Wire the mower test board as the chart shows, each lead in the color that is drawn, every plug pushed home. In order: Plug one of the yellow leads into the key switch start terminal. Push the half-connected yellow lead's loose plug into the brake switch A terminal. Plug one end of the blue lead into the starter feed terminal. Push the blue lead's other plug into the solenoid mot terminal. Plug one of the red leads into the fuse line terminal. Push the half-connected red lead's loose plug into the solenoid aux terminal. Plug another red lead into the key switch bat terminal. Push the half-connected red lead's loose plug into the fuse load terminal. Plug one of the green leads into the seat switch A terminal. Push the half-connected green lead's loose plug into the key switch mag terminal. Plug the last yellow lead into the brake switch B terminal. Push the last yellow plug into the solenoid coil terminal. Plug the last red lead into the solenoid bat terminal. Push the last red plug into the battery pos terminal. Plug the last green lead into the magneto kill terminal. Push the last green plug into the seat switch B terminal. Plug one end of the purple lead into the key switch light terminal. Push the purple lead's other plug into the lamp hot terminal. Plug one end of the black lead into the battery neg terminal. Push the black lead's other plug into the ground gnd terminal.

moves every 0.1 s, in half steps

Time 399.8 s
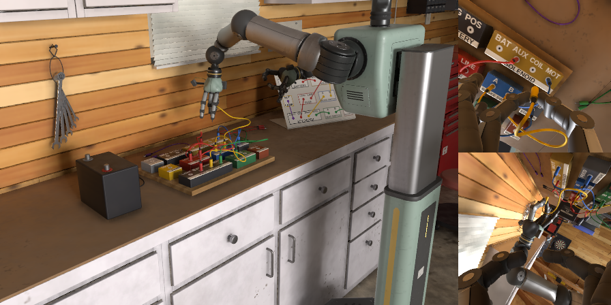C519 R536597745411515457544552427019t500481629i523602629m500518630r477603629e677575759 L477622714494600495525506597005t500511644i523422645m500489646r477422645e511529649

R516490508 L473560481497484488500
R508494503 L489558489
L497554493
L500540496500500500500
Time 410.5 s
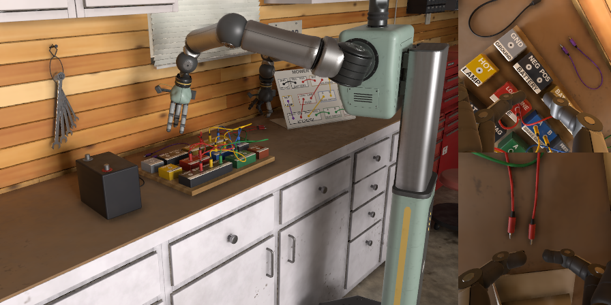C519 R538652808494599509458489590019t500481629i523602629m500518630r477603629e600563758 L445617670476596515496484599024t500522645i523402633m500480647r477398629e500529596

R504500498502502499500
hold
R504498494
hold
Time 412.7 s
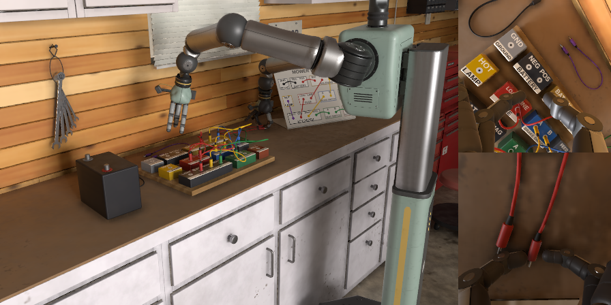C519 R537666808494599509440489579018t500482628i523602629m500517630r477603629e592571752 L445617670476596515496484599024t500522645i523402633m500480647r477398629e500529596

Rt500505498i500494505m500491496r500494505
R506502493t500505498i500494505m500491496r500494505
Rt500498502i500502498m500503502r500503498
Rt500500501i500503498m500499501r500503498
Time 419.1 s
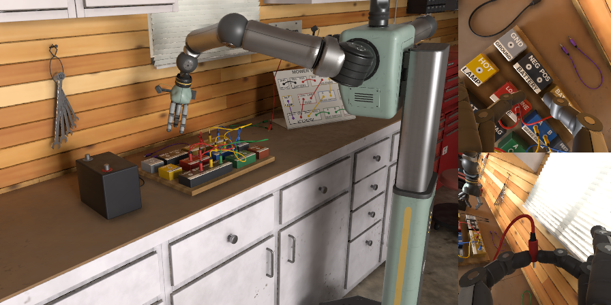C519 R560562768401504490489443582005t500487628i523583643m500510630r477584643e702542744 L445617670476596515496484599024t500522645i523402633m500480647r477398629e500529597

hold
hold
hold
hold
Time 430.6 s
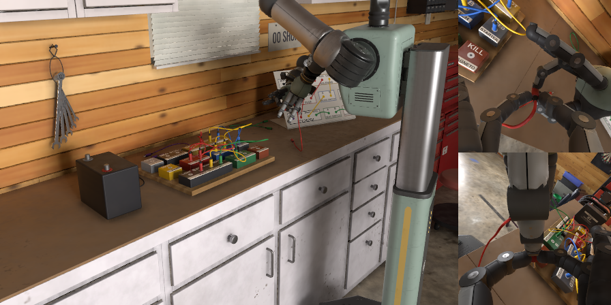C519 R553618707471538412415448506005t500487628i523583643m500510630r477584643e651569768 L556612706462578550531459586007t500514645i523403634m500489646r477400632e534511639

Lt500476487i500504503m500533478r500506505
Lt500476487i500504503m500534478r500507505
R501498497 Lt500477488i500503502r500507505
Lr500506504
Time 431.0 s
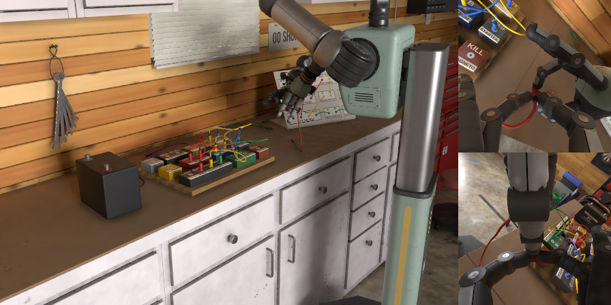C519 R553618707471538412415448506005t500487628i523583643m500510630r477584643e651569768 L556612706462578550531459586005t500513644i523410640m500490646r477408638e534511639

Lr500506504
Li500499499r500505503
Rt500506497m500489494r500504498
Rt500502499m500496498r500501499 Lr500503502
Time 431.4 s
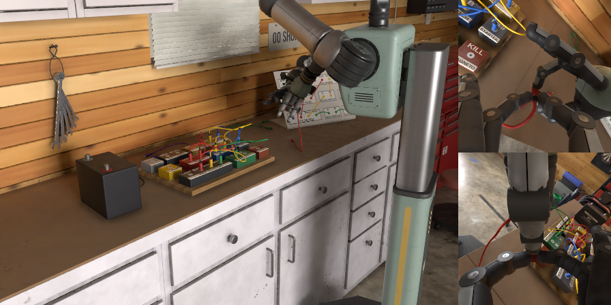C519 R553618707471538412415448506005t500487628i523583643m500510630r477585643e651569768 L556612706462578550531459586005t500513644i523415642m500490646r477414642e534511639

Rt500499500m500500501r500499500 Lr500503502
Rm500501500r500499501
Rt500499500 Lr500501500
Rm500501499
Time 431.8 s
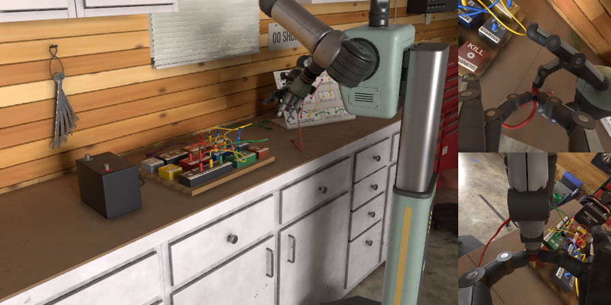C519 R553618707471538412415448506008t500485628i523583643m500511631r477585643e651569768 L556612706462578550531459586005t500513644i523416643m500490646r477416643e534511639

Rt500497500i500504498m500504500r500502499
Rt500493500i500509495m500508500r500508495 Lr500502501
Ri500513491m500507500r500509494
Rt500497501i500511492m500504500r500512491 Lr500504502
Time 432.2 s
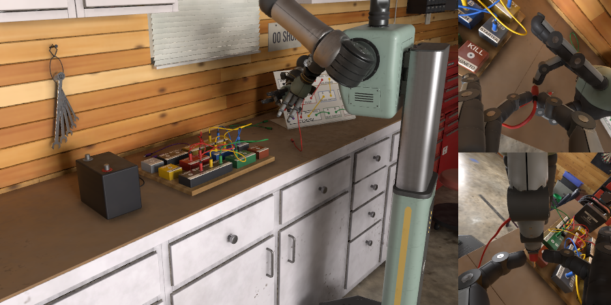C519 R553618707471538412415449506019t500481628i523591639m500517630r477590639e651569768 L556612706462578550531459586005t500513644i523416643m500490646r477418643e534511639

Rm500501500
Rr500504496
Ri500504497r500504496
Ri500504496r500504496
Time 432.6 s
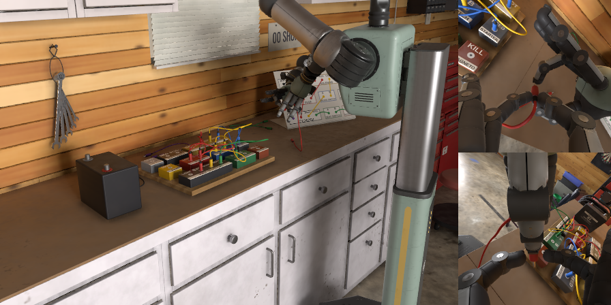C519 R553618707471538412415448506020t500480629i523598633m500518630r477596635e651569768 L556612706462578550531459586005t500513644i523416643m500490646r477420645e534511639

R501498497i500504496r500507494
R503496501
R505492507
R509486518i500507494
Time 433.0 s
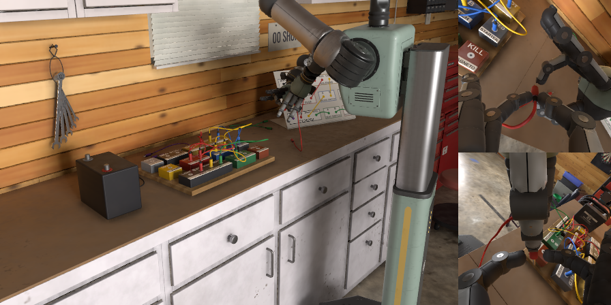C519 R553617709471538412414449506020t500480629i523598633m500518630r477601631e651569768 L556612706462578550531459586005t500513644i523416643m500490646r477420645e534511639

R512482530
R517486541507500497500i500504496
R521496547519502492500r500502498
R523518556533506486500
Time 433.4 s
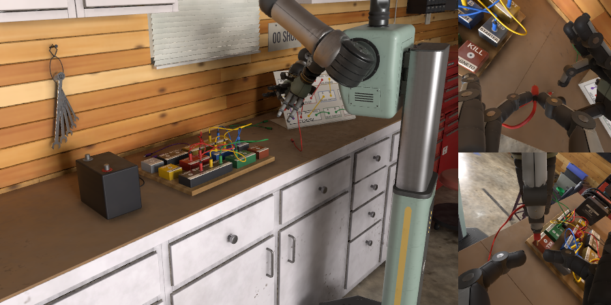C519 R557616719471547417413451503020t500480629i523600632m500518630r477601631e654565768 L556612706462578550531459586005t500513644i523416643m500490646r477420645e534511639

R525542561547508483500i500504497
R527564560558510478500i500504496
R526578558566514475500
R525586561570514476500i500501499r500503497
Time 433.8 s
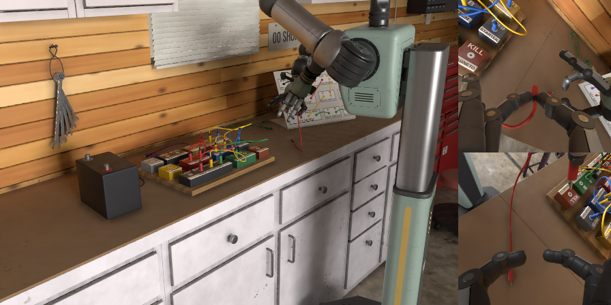C519 R563632734476582448406467493020t500480629i523602629m500518630r477601631e654561768 L556612706462578550531459586005t500513644i523416643m500490646r477420645e534511639

R524586559570514476500
R522578554564514478500e458504504
R520566544555512482500
R515548531540510488500
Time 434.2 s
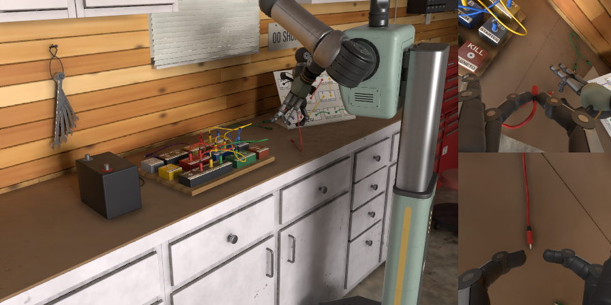C519 R567649747487599490401486491020t500480629i523603629m500518630r477601631e648562769 L556612706462578550531459586005t500513644i523416643m500490646r477420645e534511639

R509530516527506493500
R505514507516502496500
hold
hold
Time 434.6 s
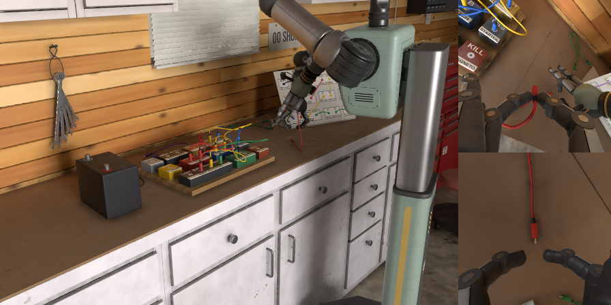C519 R568652749489599499401489492020t500480629i523603629m500518630r477601631e644564769 L556612706462578550531459586005t500513644i523416643m500490646r477420645e534511639

hold
R498506496
R498516494
R498528494
R495538493
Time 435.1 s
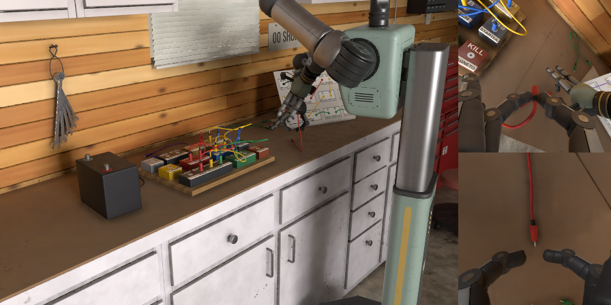C519 R568655749489599499401489492020t500480629i523603629m500518630r477601631e643566769 L556612706462578550531459586005t500513644i523416643m500490646r477420645e534511639

R493542494
R494540496
R498532494
R500522494t500502500m500499500r500502498
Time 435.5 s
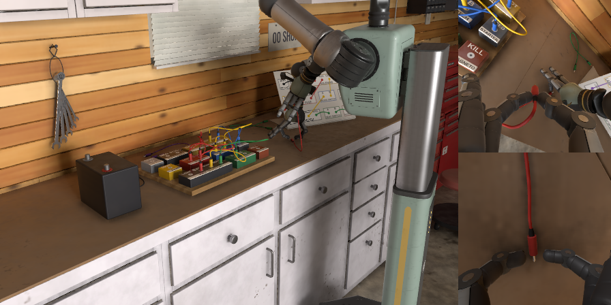C519 R566664748489599499401489492020t500480629i523603629m500518630r477601631e641570768 L556612706462578550531459586005t500513644i523416643m500490646r477420645e534511639

R500512496t500502499m500498499
R499506498t500504498i500496503m500493497r500499500
R499504498t500499500i500499500m500500501r500502498
Rt500502500i500499501m500496499r500502498
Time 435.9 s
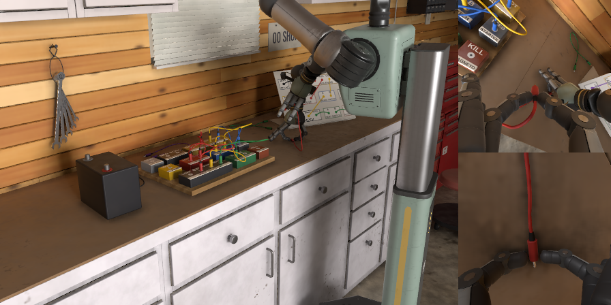C519 R566666748489599499401489492014t500483627i523601631m500515629r477598633e641570768 L556612706462578550531459586005t500513644i523416643m500490646r477420645e534511639

Rt500505499i500496503m500493497r500500499
Ri500495504m500491495r500497503
Rt500508497i500494505m500489494r500495504
Ri500494505m500491496r500496503
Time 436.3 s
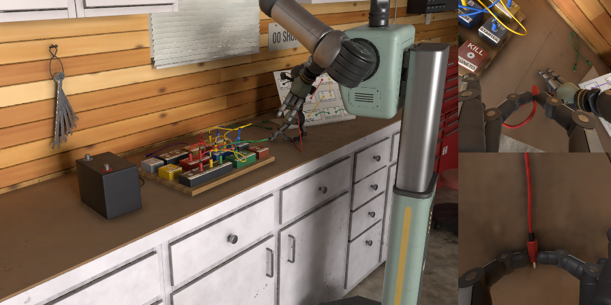C519 R566666748489599499401489492006t500486627i523596634m500510627r477594636e640570768 L556612706462578550531459586005t500513644i523416643m500490646r477420645e534511639

Rt500507498i500493505m500490496r500496503
Rt500507498i500493504r500496503
Ri500493504m500489495
Rt500508497i500493504m500488494
